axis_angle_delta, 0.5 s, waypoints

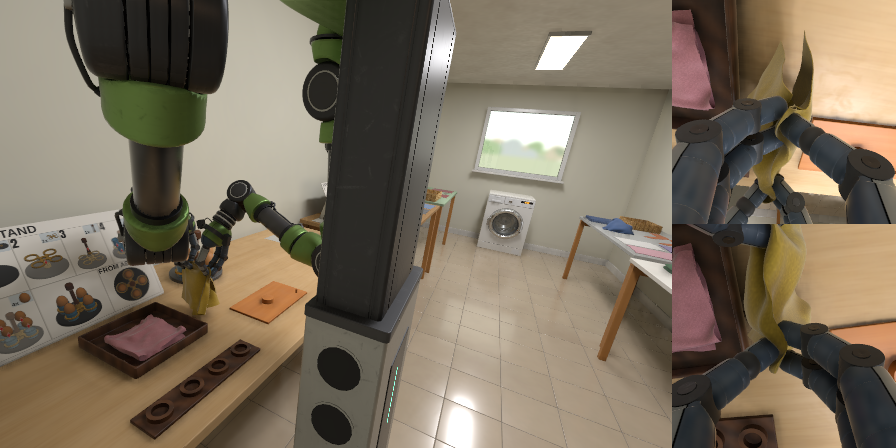R 415 -187 973, 22 0 -97, -5 -100 -1, 0, tips 0 -11 146, 12 3 147, -12 2 147. L 503 -187 970, -23 0 -97, 3 -100 -1, 0, tips 0 5 145, 12 -6 147, -12 -4 148. Base. Camera -232 464 1381, 37 -89 -26, -91 -41 11

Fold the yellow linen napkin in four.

right position: 0.0 3.4 -2.4; rotation: -0.98 -0.16 0.11 0.5; thumb: 0.0 1.2 -0.5; index: 0.0 -1.0 -0.5; middle: 0.0 -1.0 -0.4
left position: 0.0 3.2 -2.5; rotation: -0.55 0.19 -0.81 0.4; thumb: 0.0 -1.1 -0.5; index: 0.0 1.0 -0.4; middle: 0.0 1.1 -0.5
base: 0.0 0.0 0.0
